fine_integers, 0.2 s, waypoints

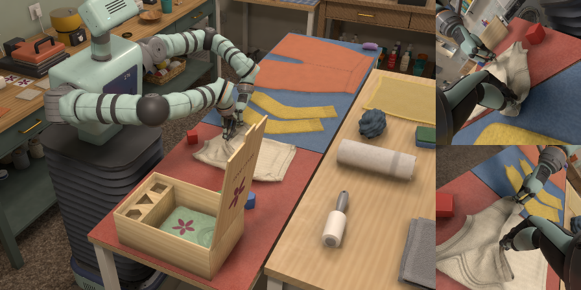R 447 122 68, -5 -33 -94, 15 93 -34, 0, tips 11 41 104, 18 38 104, 3 39 106. L 427 275 29, 1 -6 -100, -26 96 -6, 0, tips 10 -35 104, 18 -39 104, 3 -39 106. Base. Camera 1076 -1083 1004, -39 71 -58, 89 46 -3
44651,12188,6773,-2490,-30622,5301,0,1147,4084,10367,1795,3779,10398,262,3930,10569,42685,27487,2860,-4095,31064,-999,0,960,-3495,10394,1845,-3856,10432,281,-3921,10554,0,0,0

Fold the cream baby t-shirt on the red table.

44552,13043,5721,-2476,-30494,5860,0,1757,7284,8394,1407,1750,9148,480,2704,9814,42684,27480,2861,-4097,31065,-1000,0,1808,-6892,8355,1345,-1654,9089,477,-2718,9774,-2,-4,4
